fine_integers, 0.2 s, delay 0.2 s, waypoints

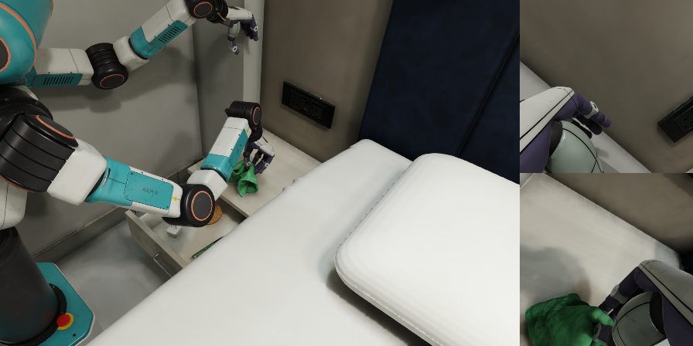R 706 -146 191, -32 10 -94, 90 -27 -34, 3, tips 16 37 123, 21 56 121, 4 55 123, -12 49 119, -28 52 106. L 819 0 512, 26 0 -97, -97 0 -26, 60, tips 15 -10 122, 21 -85 123, 4 -85 123, -12 -86 120, -27 -87 105. Camera 28 -778 1035, 55 48 -69, 69 -73 4
70607,-14552,19069,-22873,-16970,2931,347,1637,3713,12267,2101,5630,12145,355,5489,12261,-1229,4950,11934,-2799,5221,10623,81937,-44,51171,-20826,20830,-2754,6016,1496,-1007,12222,2086,-8524,12294,389,-8522,12297,-1241,-8559,11984,-2749,-8656,10507

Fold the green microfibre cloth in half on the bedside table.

73289,-15386,17056,-22988,-17019,2813,0,1690,5242,11636,2015,4912,11866,426,5207,12186,-1228,4953,11933,-2792,5228,10624,81968,-28,51146,-20826,20838,-2752,5934,1466,-929,12253,2068,-8403,12287,393,-8541,12299,-1262,-8596,11985,-2758,-8612,10534
